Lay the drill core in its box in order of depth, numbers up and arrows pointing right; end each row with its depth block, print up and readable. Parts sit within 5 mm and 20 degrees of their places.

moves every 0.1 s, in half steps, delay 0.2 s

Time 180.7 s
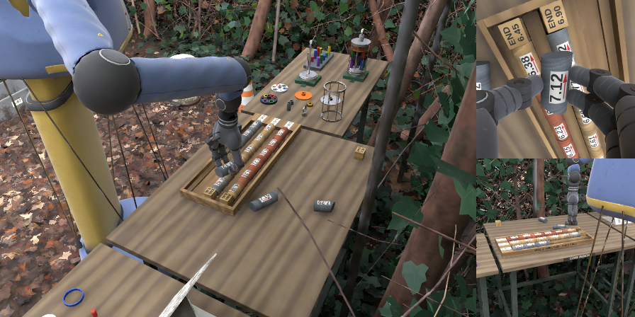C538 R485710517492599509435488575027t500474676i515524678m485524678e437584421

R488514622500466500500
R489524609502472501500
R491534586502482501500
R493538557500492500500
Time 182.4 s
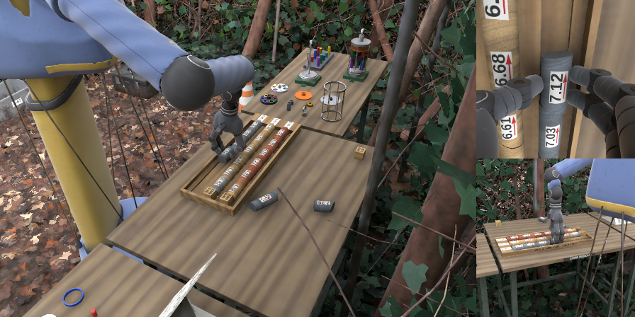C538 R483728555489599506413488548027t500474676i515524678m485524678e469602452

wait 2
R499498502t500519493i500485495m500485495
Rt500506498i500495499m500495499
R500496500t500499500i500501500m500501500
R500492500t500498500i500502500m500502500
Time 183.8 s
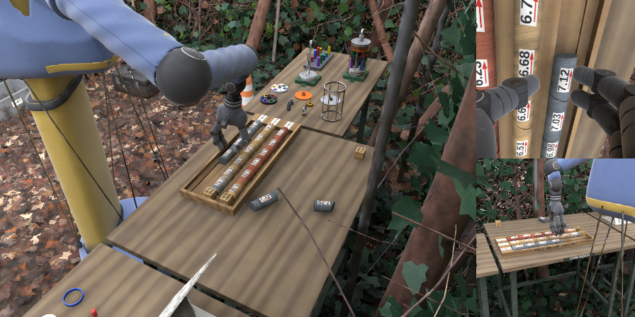C538 R487716550489599505408488537038t500469676i515530678m485530678e468595448

R531488447498412506500
R531490447496410505500
R531492447497408503500e515472510
R531496447497410503500e514474509
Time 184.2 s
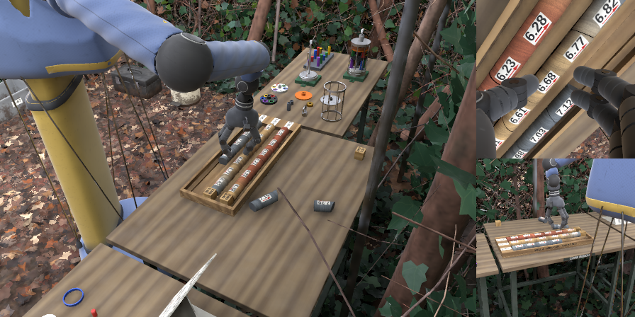C538 R495713537484599497403484479039t500469676i515530678m485530678e470587448

R529496447495410502500e509478505
R529498447493408502500e504478500
R529500447493408502500e498478493
R528502449494410500500e487482482
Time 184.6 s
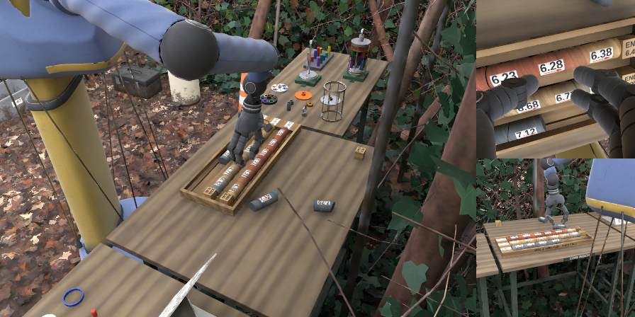C538 R502713525488598485439481423039t500469676i515530678m485530678e473581449

R526504448494412500500e483480478
R524508449494418500500e478476473
R525510450496422499500e470478467
R525518452496434499500
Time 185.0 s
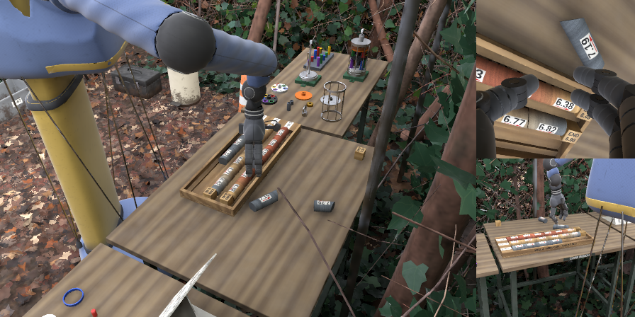C538 R509714512500597477502477403039t500469676i515530678m485530678e471576446

R524526453497452497500
R515532465499470497500
R509530482501486498500
R504518495
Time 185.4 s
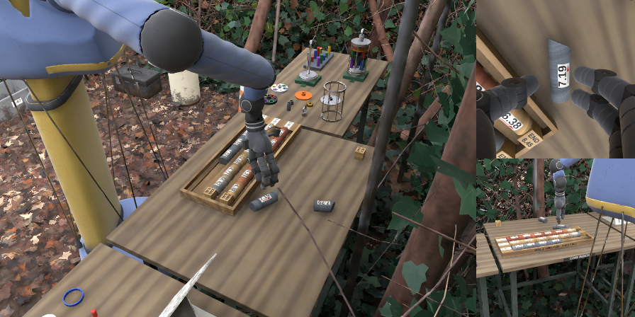C538 R515718501512597477548474416039t500469676i515530678m485530678e465574440

hold
hold
hold
R497498501
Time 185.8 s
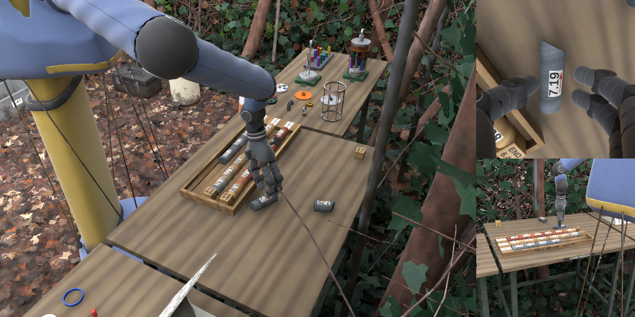C538 R517723498514597478553474419039t500469676i515530678m485530678e463576439

hold
R497498501
hold
hold
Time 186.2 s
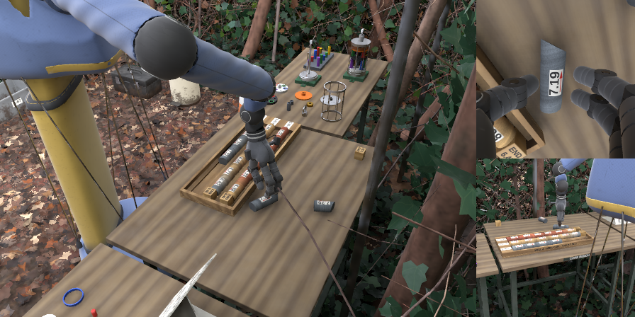C538 R517723498514597478552474419039t500469676i515530678m485530678e463576438

R505502504
R511506506
R511514506
R505520504
R499524504
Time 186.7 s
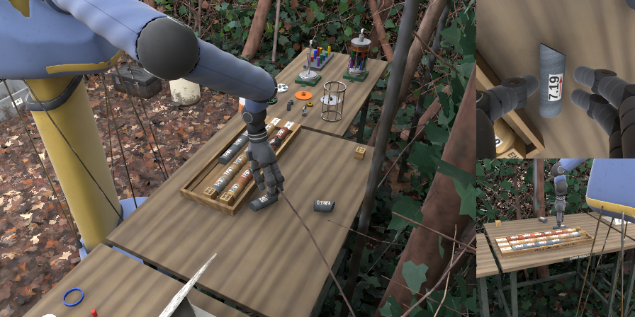C538 R518725499514597478552474419039t500469676i515530678m485530678e464577439

R497524501
R497520501
R499510502
R499502502
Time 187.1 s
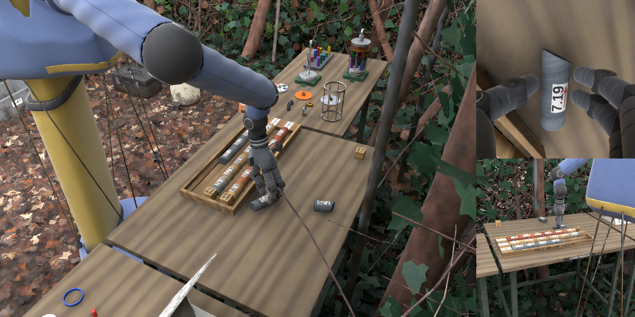C538 R518731499514597478553474419039t500469676i515530678m485530678e465580441

hold
R497498501
hold
Rt500503501i500496500m500496500
Rt500504500i500495500m500495500
Rt500505500i500495500m500495500
Rt500505500i500501500m500501500
